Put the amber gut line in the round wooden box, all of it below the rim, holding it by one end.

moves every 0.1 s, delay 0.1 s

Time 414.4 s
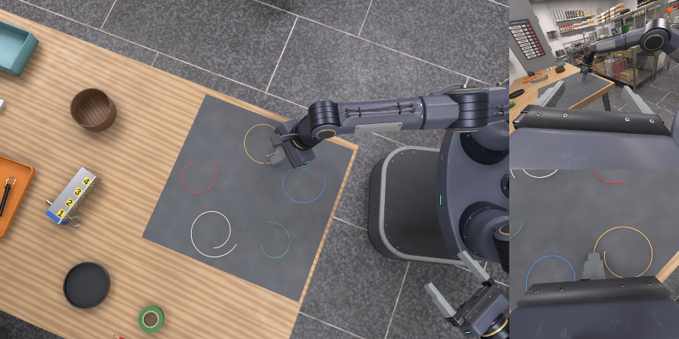C578 R513776314456587479458500591000e617721332 L601729245441507581578531554110e694692238

R501479503
R502470506500500501500
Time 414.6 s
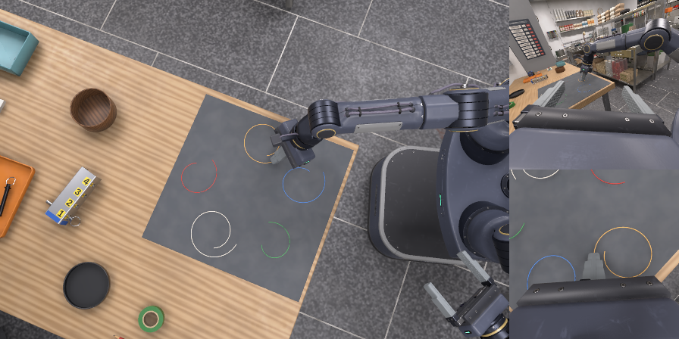C578 R513774315456587479457500591000e617721332 L601729245441507581578531554110e694692238

R502462508499500503500
R504456510498500503500
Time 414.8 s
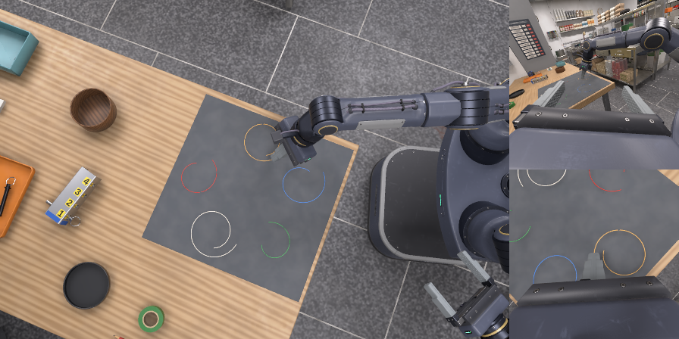C578 R514768316456587479457500590000e618720333 L601729245441507581578531554110e694692238

R507453511498500503500
R510453510498499504500
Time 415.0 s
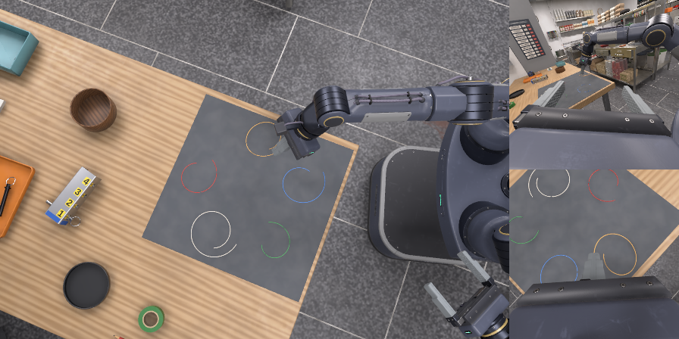C578 R514757318453586478458500591000e620716337 L601729245441507581578531554110e694692238

R513451507498499504500
R515455505499500503500
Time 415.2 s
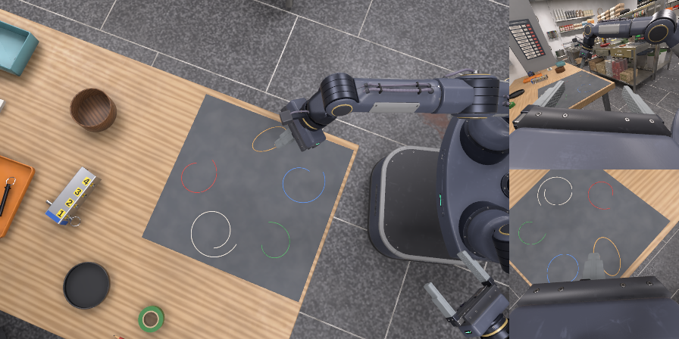C578 R517747320451584476457500590000e623713339 L601729246441507581578531554110e694692238

R515460505499500503500
R513469503499500503500
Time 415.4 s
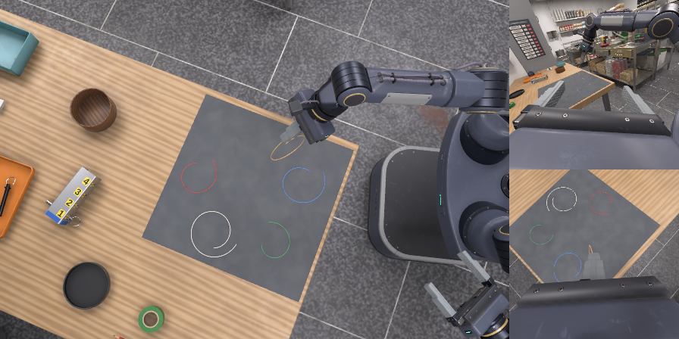C578 R519739321449583476457500590000e624711339 L601729246441507581578531554110e694692238

R509479502499500502500
R505488502
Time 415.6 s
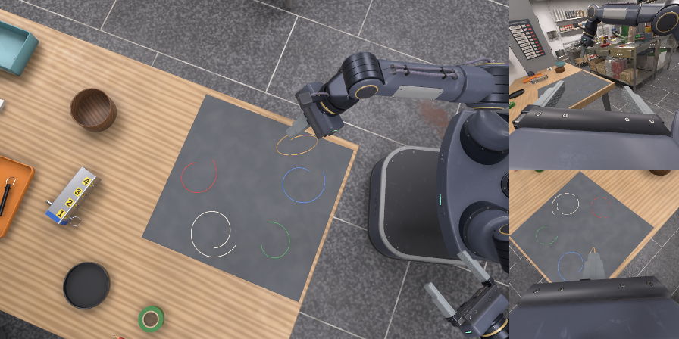C578 R522731321447581475457500590000e627708340 L602729246441507581578531554110e694692238

R502495502
hold
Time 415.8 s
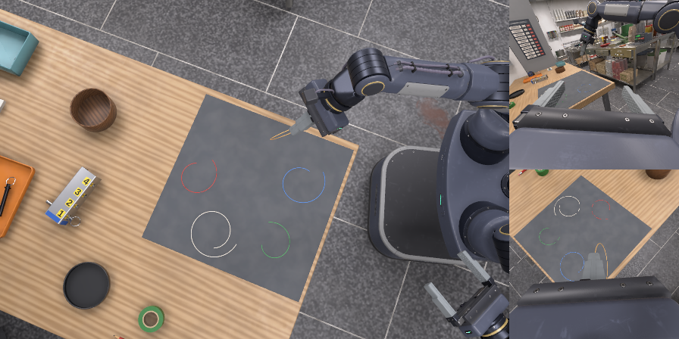C578 R522730322447581475457500590000e627708341 L601729246441507581578531554110e694692238

hold
hold
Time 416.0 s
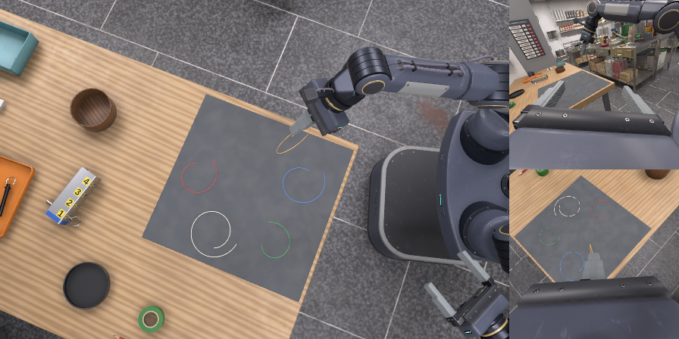C578 R522730322447581475457500590000e627708341 L601729246441507581578531554110e694692238

hold
hold
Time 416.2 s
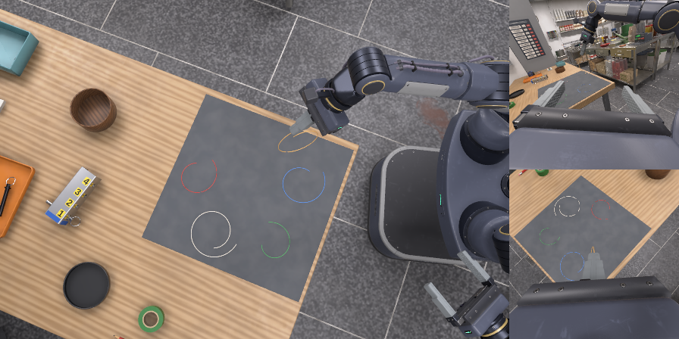C578 R522730322447581475457500590000e627708341 L601729246441507581578531554110e694692238

hold
hold
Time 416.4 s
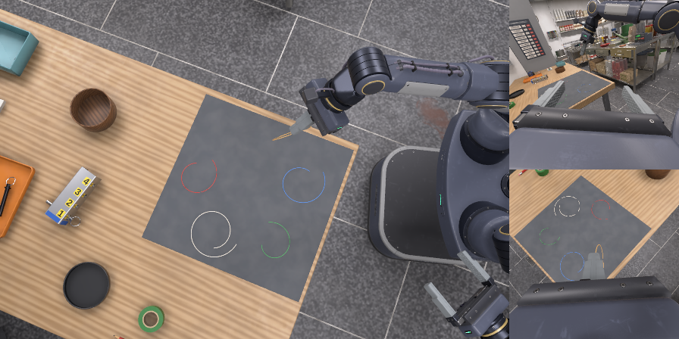C578 R522730322447581475457500590000e627708341 L601729246441507581578531554110e694692238

hold
hold
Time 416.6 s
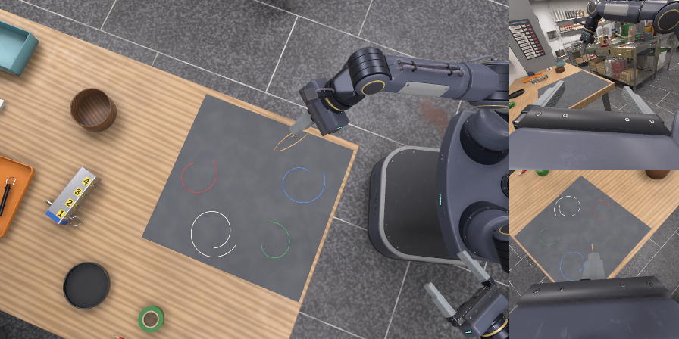C578 R522730322447581475457500590000e627708341 L601729246441507581578531554110e694692238

hold
hold
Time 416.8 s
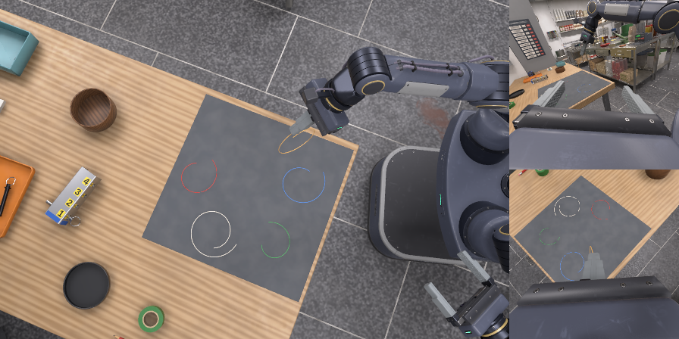C578 R522730322447581475457500590000e627708341 L601729246441507581578531554110e694692238

hold
hold
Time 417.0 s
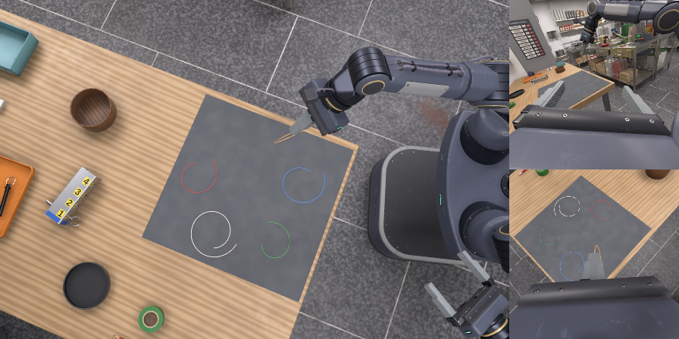C578 R522730322447581475457500590000e627708341 L601729246441507581578531554110e694692238

hold
hold
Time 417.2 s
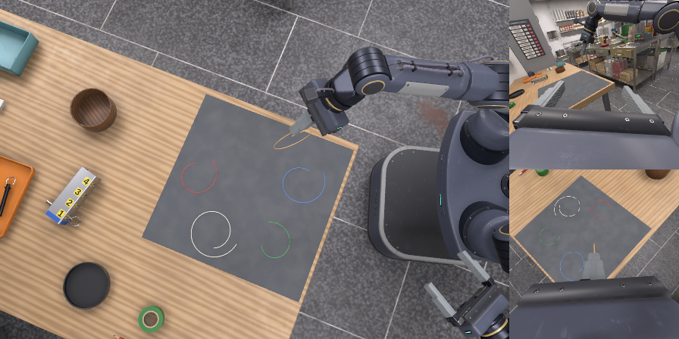C578 R522730322447581475457500590000e627708341 L601729246441507581578531554110e694692238

hold
hold
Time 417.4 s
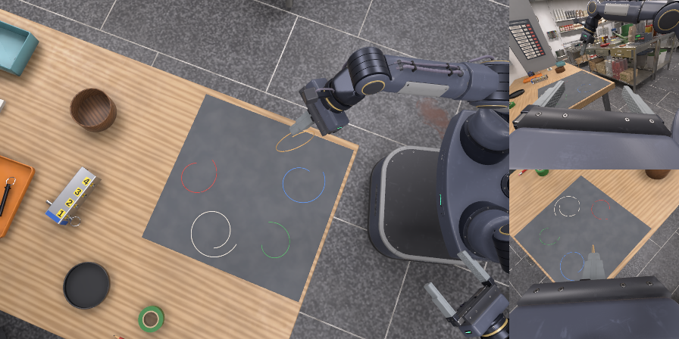C578 R522730322447581475457500590000e627708341 L601729246441507581578531554110e694692238

hold
hold
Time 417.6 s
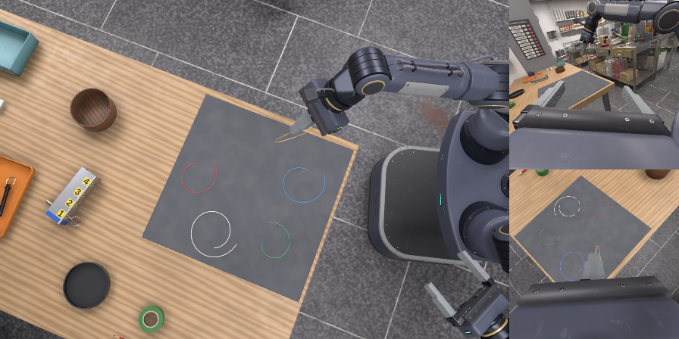C578 R522730322447581475457500590000e627708341 L601729246441507581578531554110e694692238

hold
hold
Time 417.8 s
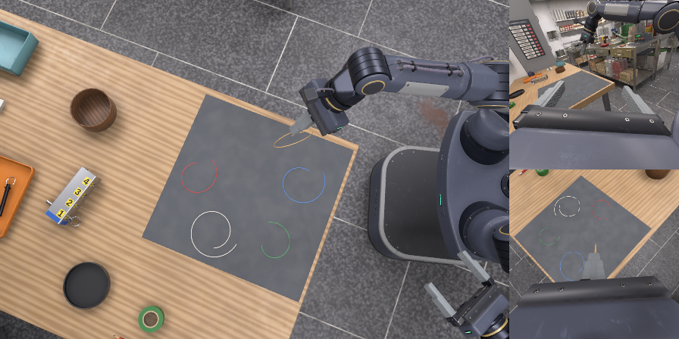C578 R522730322447581475457500590000e627708341 L601729246441507581578531554110e694692238

hold
hold
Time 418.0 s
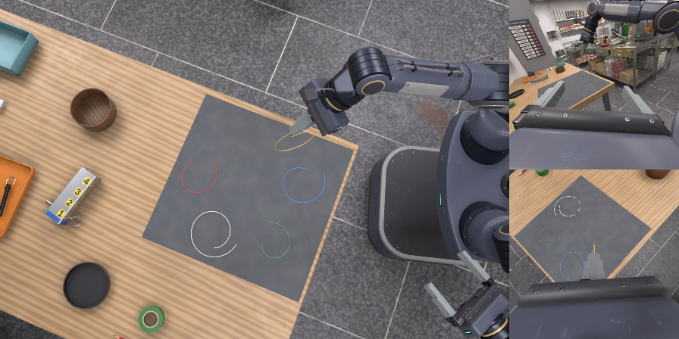C578 R522730322447581475457500590000e627708341 L601729246441507581578531554110e694692238

hold
hold
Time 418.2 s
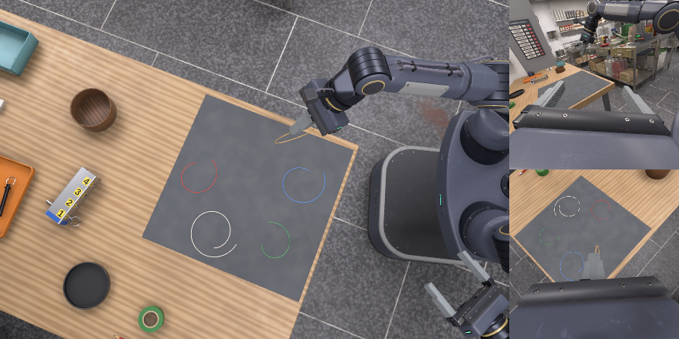C578 R522730322447581475457500590000e627708341 L601729246441507581578531554110e694692238

hold
hold
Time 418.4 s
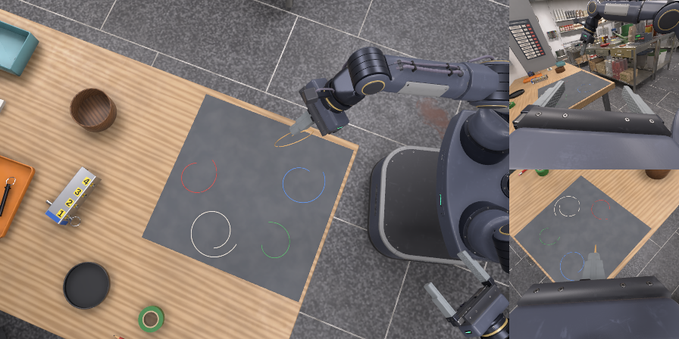C578 R522730322447581475457500590000e627708341 L601729246441507581578531554110e694692238

hold
hold
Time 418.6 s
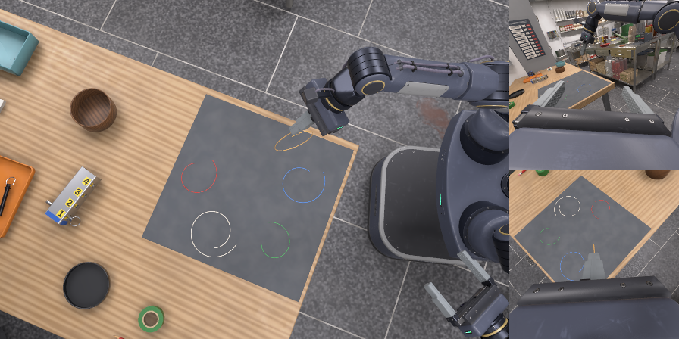C578 R522730322447581475457500590000e627708341 L601729246441507581578531554110e694692238

hold
hold
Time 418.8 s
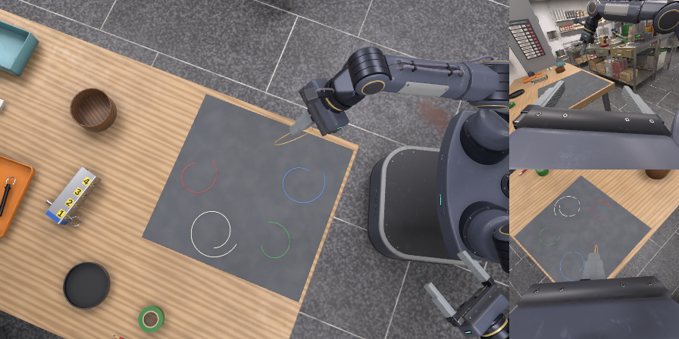C578 R522730322447581475457500590000e627708341 L601729246441507581578531554110e694692238

hold
hold
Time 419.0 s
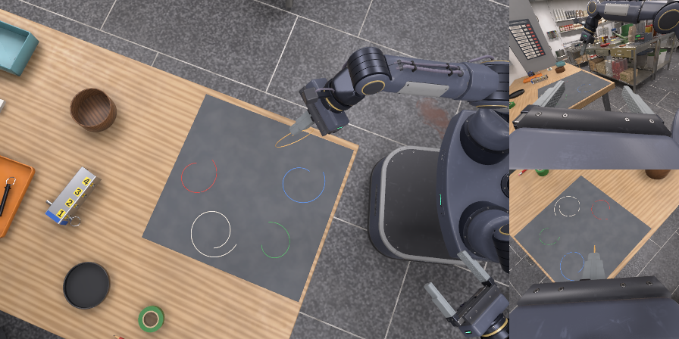C578 R522730322447581475457500590000e627708341 L601729246441507581578531554110e694692238

hold
hold
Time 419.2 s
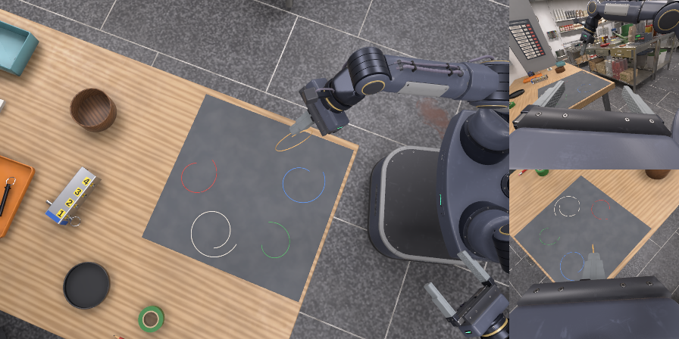C578 R522730322447581475457500590000e627708341 L601729246441507581578531554110e694692238

hold
hold
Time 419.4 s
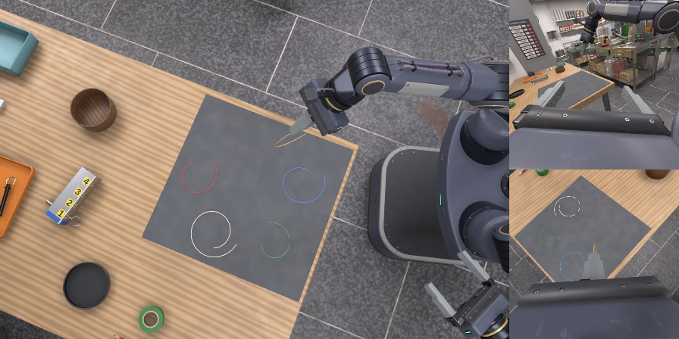C578 R522730322447581475457500590000e627708341 L601729246441507581578531554110e694692238

hold
hold
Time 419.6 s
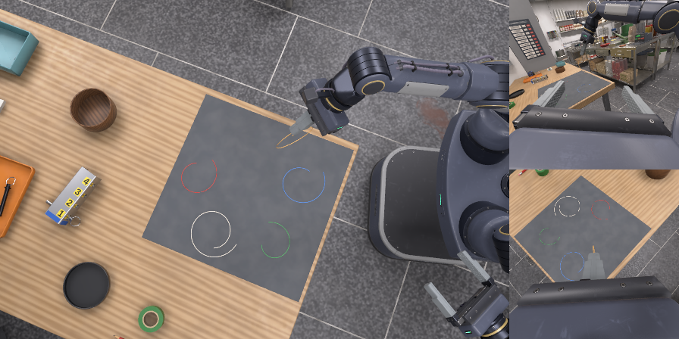C578 R522730322447581475457500590000e627708341 L601729246441507581578531554110e694692238

hold
hold
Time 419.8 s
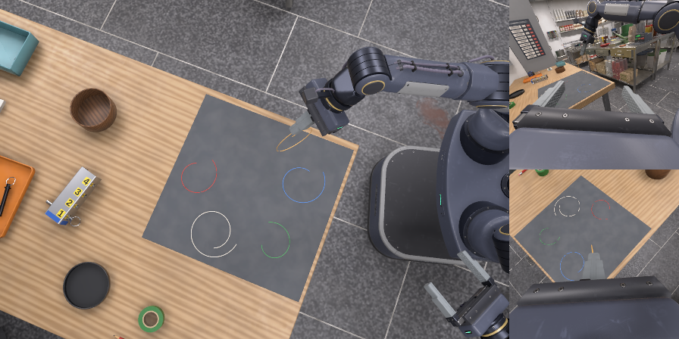C578 R522730322447581475457500590000e627708341 L601729246441507581578531554110e694692238

hold
hold
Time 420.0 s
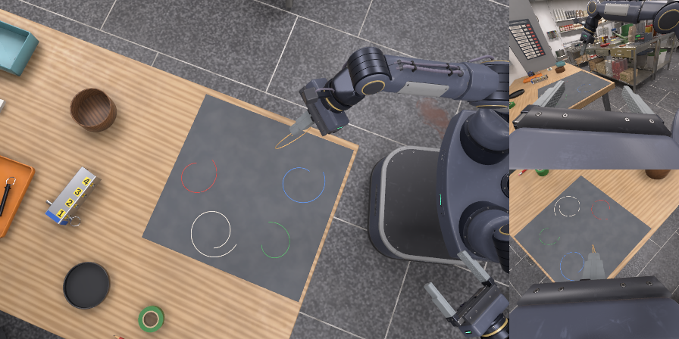C578 R522730322447581475457500590000e627708341 L601729246441507581578531554110e694692238

hold
hold
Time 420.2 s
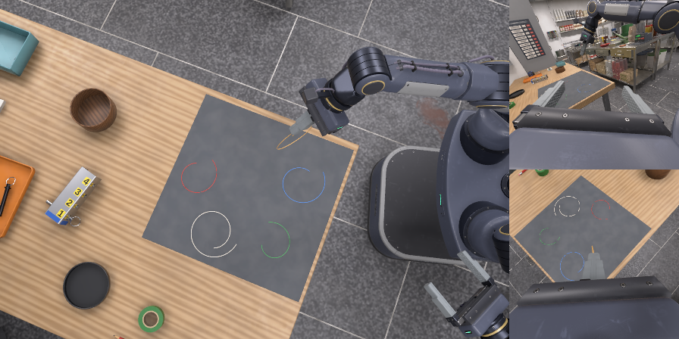C578 R522730322447581475457500590000e627708341 L601729246441507581578531554110e694692238

hold
hold
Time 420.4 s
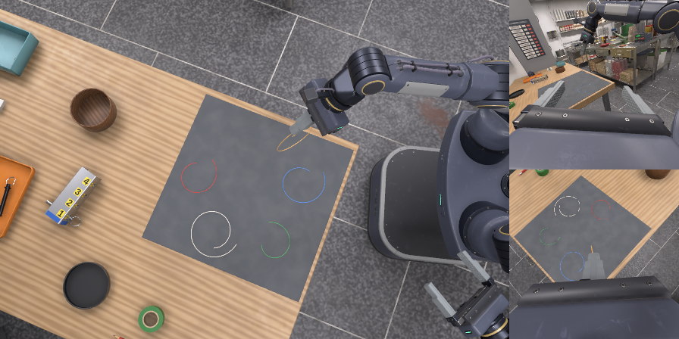C578 R522730322447581475457500590000e627708341 L601729246441507581578531554110e694692238

hold
hold
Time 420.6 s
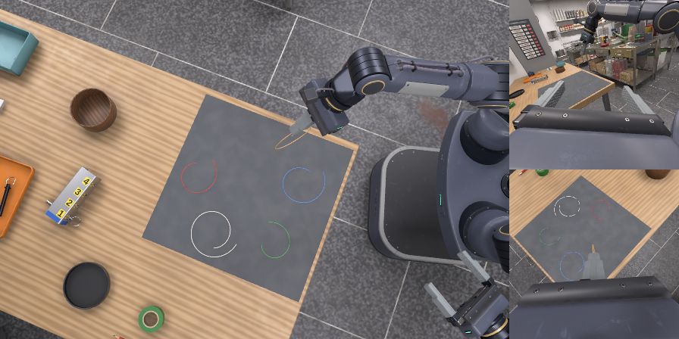C578 R522730322447581475457500590000e627708341 L601729246441507581578531554110e694692238

hold
hold
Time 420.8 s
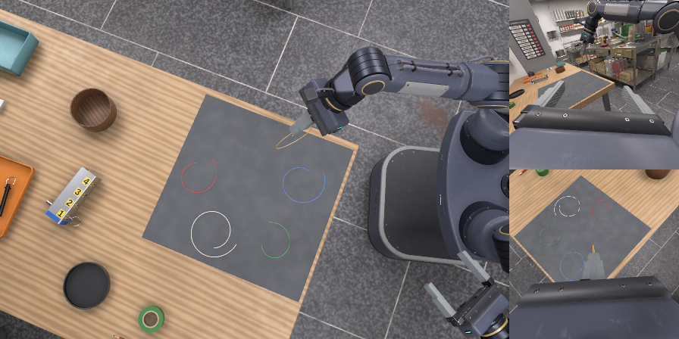C578 R522730322447581475457500590000e627708341 L601729246441507581578531554110e694692238

hold
hold
